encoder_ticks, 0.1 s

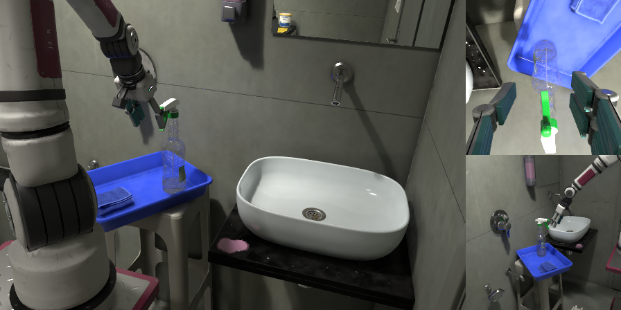R joints -52 10 -43 124 0 23 19, 784 81 996, 44 -3 -90, 11 99 3, 60. Torso joints 338. Camera -118 -404 1382, 87 24 -43, 29 -96 5
1451,2160,1563,3463,2046,2307,2260,60,338

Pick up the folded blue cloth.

1375,2170,1540,3496,2014,2339,2401,64,338
